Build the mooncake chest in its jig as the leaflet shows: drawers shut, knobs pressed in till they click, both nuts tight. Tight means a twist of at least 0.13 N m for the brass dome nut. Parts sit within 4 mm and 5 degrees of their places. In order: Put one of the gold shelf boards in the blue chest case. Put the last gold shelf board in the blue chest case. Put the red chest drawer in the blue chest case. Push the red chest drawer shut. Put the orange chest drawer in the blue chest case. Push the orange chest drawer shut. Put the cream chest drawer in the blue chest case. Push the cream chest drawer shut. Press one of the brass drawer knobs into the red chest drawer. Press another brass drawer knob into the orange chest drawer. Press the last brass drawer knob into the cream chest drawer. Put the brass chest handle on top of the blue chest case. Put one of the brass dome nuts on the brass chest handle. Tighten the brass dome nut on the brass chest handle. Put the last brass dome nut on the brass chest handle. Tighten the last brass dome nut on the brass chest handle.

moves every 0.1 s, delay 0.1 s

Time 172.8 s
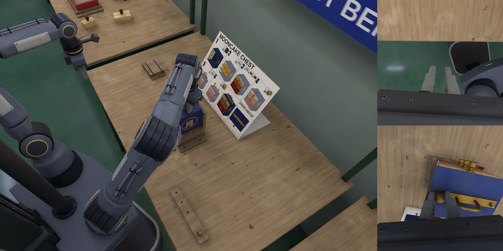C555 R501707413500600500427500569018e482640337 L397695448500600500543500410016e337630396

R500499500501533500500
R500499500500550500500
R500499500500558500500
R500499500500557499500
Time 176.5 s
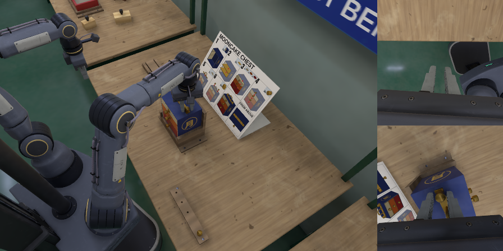C555 R501707413501600500402501478025e454635351 L397695448500600500543500410016e338630397

R500499498500496500500
R500499498500489500500
R500499499500476500500
R500500499500459500500
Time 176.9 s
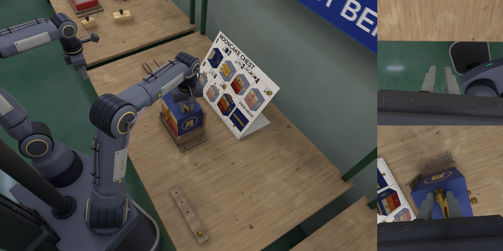C555 R501707413500600500408500462025e455634350 L397695448500600500543500410016e337630396

R500499499500449500500
R500499498500445500500
R500499499500445500500
R500500499500444500500
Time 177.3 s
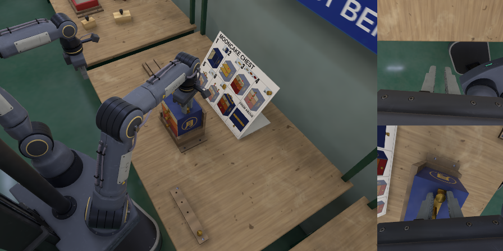C555 R501707413500600500458500409025e460634347 L397695448500600500543500410016e337630396

R500499499500443500500
R499499499500444500500e508501496
R499499499500445500500
R499500499500444500500
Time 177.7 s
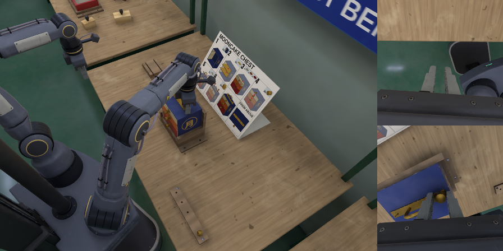C555 R501707413500600500536500407025e464634345 L397695448500600500543500410016e337630396

R500500498500443500500
R500500498500444500500
R500499499500445499500
R500499499500445499500
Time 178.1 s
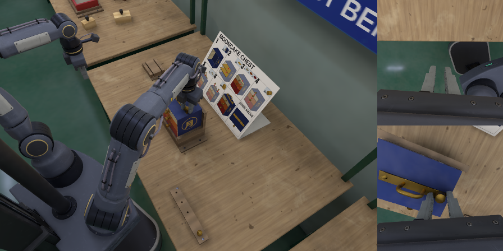C555 R501707413500600500592500461025e469635342 L397695448500600500543500410016e337630396

R499499499500445500500
R500499499499443500500
R500499499500443500500
R500500499500444500500
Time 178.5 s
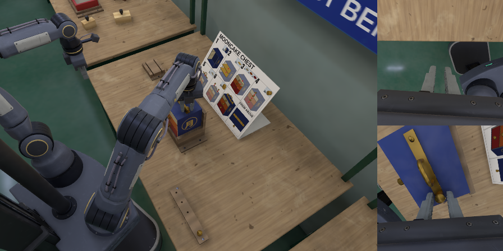C555 R501707413500600500592500539025e473636340 L397695448500600500543500410016e337630396

R499500499500445500500
R499499499500444499500
R500499499500445499500
R500499499500443500500
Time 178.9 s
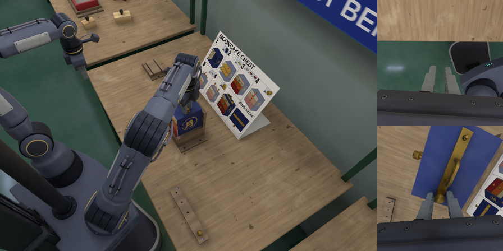C555 R501707413501600500537500593025e477638339 L397695448500600500543500410016e337630396

R500500499500444500500
R499500499500445500500
R499499499500445500500
R500499499500444500500
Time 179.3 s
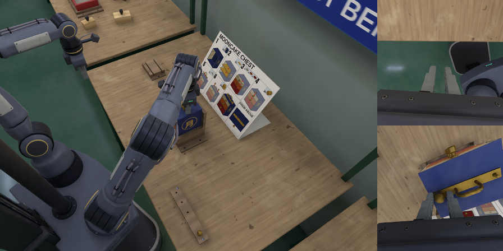C555 R501707413500600500460500592025e480640337 L397695448500600500543500410016e337630396

R500499499500456500500
R499500499500477500500
hold
hold
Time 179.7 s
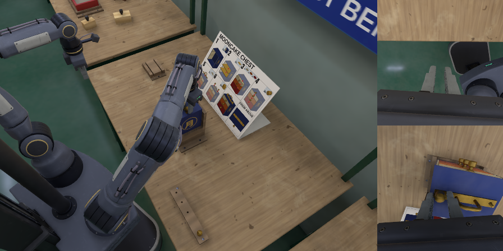C555 R501707413500600500427500568025e482641337 L397695448500600500543500410016e337630396

R500499499500501500475
hold
hold
hold
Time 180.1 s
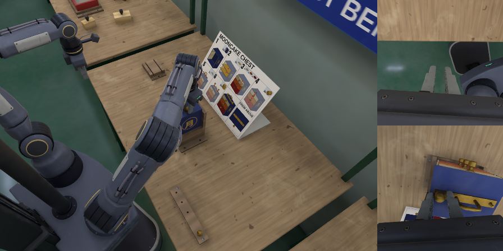C555 R501707413500600500427500569021e482641337 L397695448500600500543500410016e337630396

hold
hold
R499499499500512500500
R499499499500533500500
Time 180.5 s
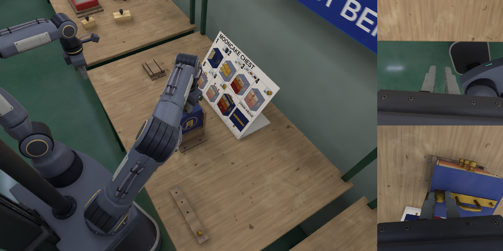C555 R501707413500600500431500572018e482640337 L397695448500600500543500410016e337630396

R499499499500551500500
R499499499500556500500
R499499499501558500500
R499499499501557500500e488494504
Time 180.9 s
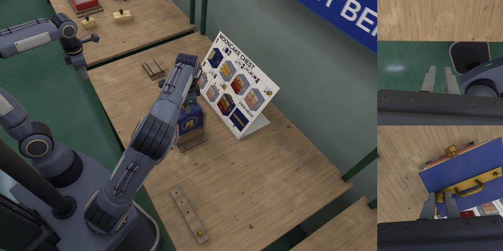C555 R501707413500600500499500600018e479639338 L397695448500600500543500410016e337630396

R499499500500558500500
R499499500500558500500
R499499500500558500500
R499499500501557500500
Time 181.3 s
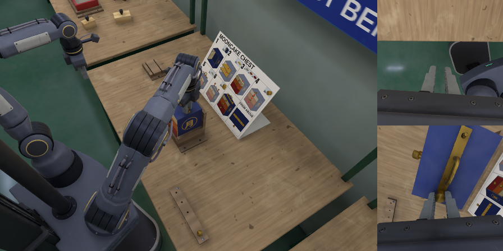C555 R501707413500600500573500568018e474637340 L397695448500600500543500410016e338630397

R499499500501557500500
R499499500501558500500
R499499501500558500500
R500499501500557500500
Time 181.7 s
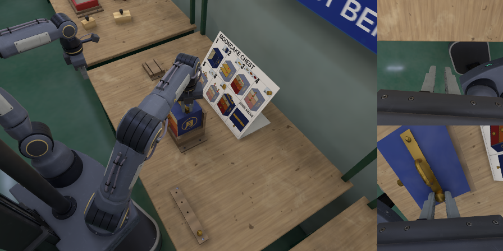C555 R501707412500600500600500494018e471636341 L397695448500600500543500410016e338630397

R500499501501557500500
R500499501501558499500
R500499500501558499500
R500499500501558500500
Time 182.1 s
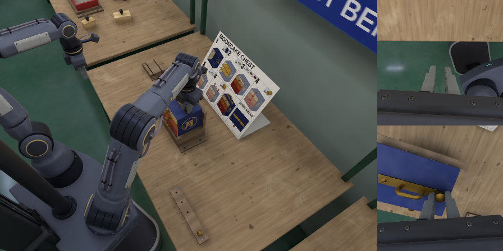C555 R501707413500600500564500423018e466635343 L397695448500600500543500410016e338630397

R500499500501557500500
R501499500500557500500
R501499500500557500500e486500509
R501499500500558499500
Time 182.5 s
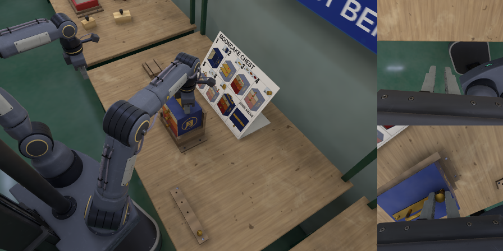C555 R501707413500600500489500401018e462634346 L397695448500600500543500410016e338630397

R501499500500558499500
R501499499501558499500
R500499500501559500500
R500500500501559500500
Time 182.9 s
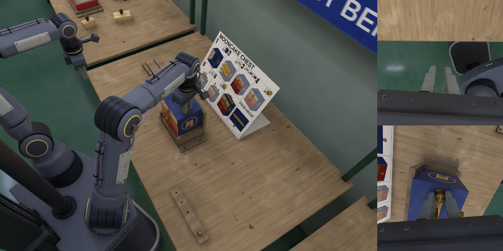C555 R501707413500600500421500439019e457634349 L397695448500600500543500410016e338630397

R500500499500547500500
R500500499500525500500
hold
hold
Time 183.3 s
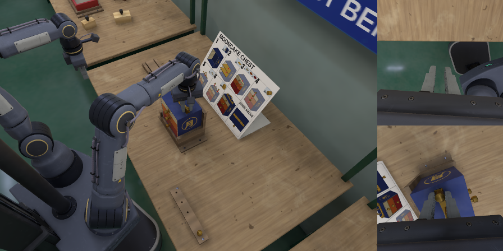C555 R501707413500600500403500477019e454635351 L397695448500600500543500410016e338630397

hold
hold
R500500498
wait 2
R500500498500509500500
R500500498500516500500
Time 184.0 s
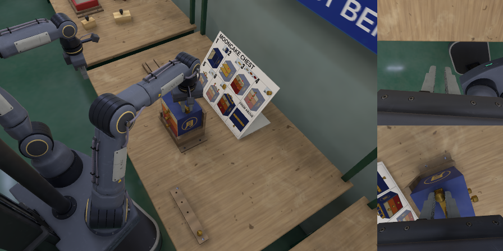C555 R501707413500600500402500481019e454635351 L397695448500600500543500410016e337630396

R500500498500513500500
R500500498500506500500
hold
hold
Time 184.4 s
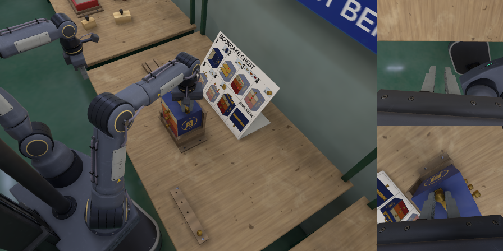C555 R501707413500600500400500493019e453635352 L397695448500600500543500410016e337630396

hold
R500500499500500500514
R500500499500500500506
hold
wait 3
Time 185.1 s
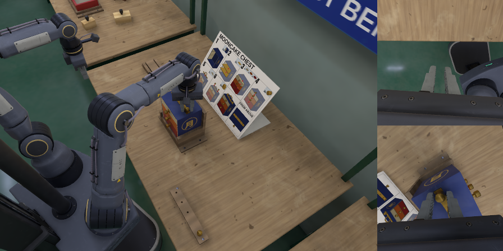C555 R501707413500600500400500493025e453635352 L397695448500600500543500410016e337630396

R499496499
R499484499
R501472498500499499509
R504465494500497499500
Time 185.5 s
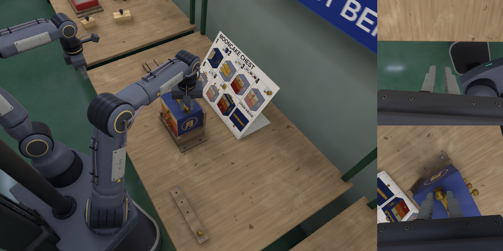C555 R501701413500600500400500493025e453634351 L397695448500600500543500410016e337630396

R508468489500493500500
R514483481500487500500
R519502475500482500500
R522516471500480500500
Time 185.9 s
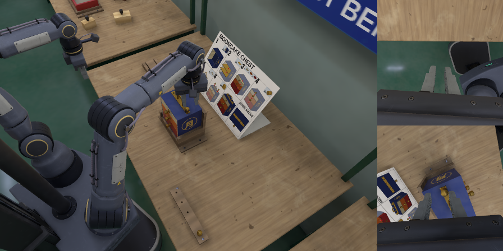C555 R506694406501600500403501476034e456632345 L397695448500600500543500410016e337630396

R522521471500480500500
R522524471500480500500
R522526471500480500500
R520527471500480500500
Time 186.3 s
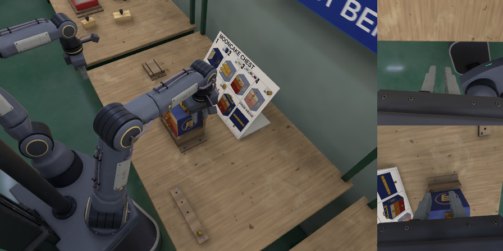C555 R515704394500600500414500449034e461631339 L397695448500600500543500410016e337630396

R519527470500480500500
R517526469500479500500
R515524468500480500500
R512522467500480500500
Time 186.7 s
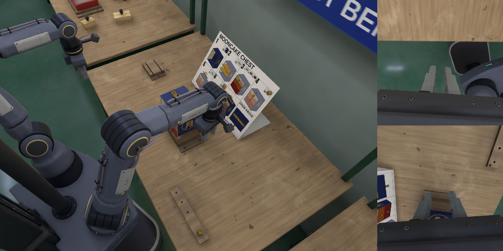C555 R522715382500600500432500427034e466631333 L397695448500600500543500410016e337630396

R510520466500480500500
R507519464500480499500
R505517463500480499500
R502516461500479500500
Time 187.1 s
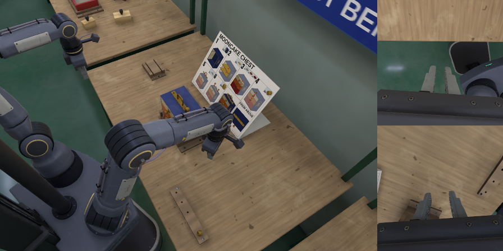C555 R526724367501600500456501410034e469631325 L397695448500600500543500410016e338630397

R500514461500480500500
R497513458500480500500
R495510457499480500500
R492508457499480500500
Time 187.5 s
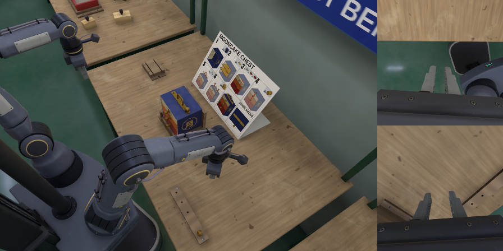C555 R525729351500600500483501401034e468630314 L397695448500600500543500410016e338630397

R490508455500480500500
R488507454500480500500
R486507452500479500500
R486507452499479500500
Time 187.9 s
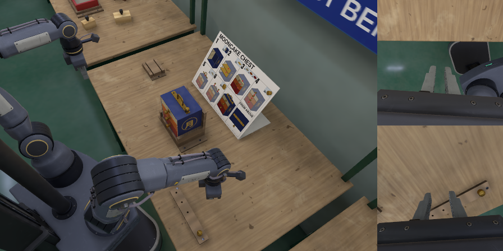C555 R520732332500600501513501401034e463629301 L397695448500600500543500410016e338630397

R486509453499480500500
R486513453500480500500
R486517456500481500500
R489523463500484500500
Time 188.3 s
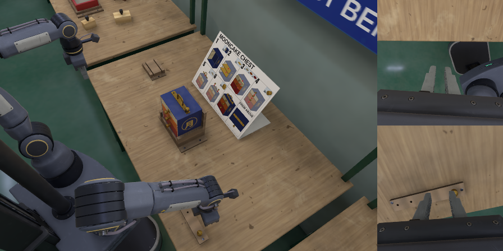C555 R514738314500600501540501408034e458630291 L397695448500600500543500410016e338630397

R492526472499488500500
R496517485499494500500
R498506495
hold
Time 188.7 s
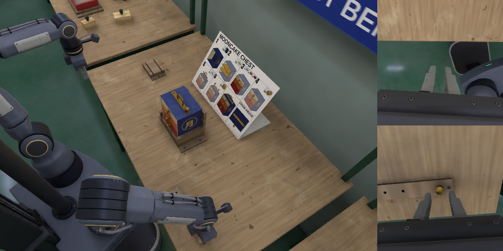C555 R512745306500600500550500413034e460630294 L397695448500600500543500410016e338630397

hold
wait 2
R500499501
hold
hold
